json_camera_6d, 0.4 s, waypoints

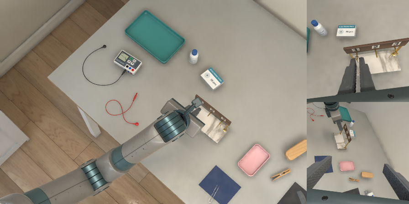R 319 274 1203, -5 -60 80, 85 -45 -28, 128. L 137 25 1527, 35 -17 92, 76 62 -17, 9. Camera 1546, -1 -33 -94
{"right": {"position": [0.319, 0.274, 1.203], "rotation": [-0.525, -0.666, -0.530, 0.850, -0.447, -0.280], "gripper": 0.128}, "left": {"position": [0.137, 0.025, 1.527], "rotation": [0.547, -0.763, -0.343, 0.762, 0.624, -0.173], "gripper": 0.009}}

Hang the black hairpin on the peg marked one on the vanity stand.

{"right": {"position": [0.319, 0.274, 1.203], "rotation": [-0.526, -0.665, -0.530, 0.849, -0.447, -0.281], "gripper": 0.128}, "left": {"position": [0.140, 0.024, 1.532], "rotation": [0.544, -0.766, -0.344, 0.762, 0.622, -0.180], "gripper": 0.009}}
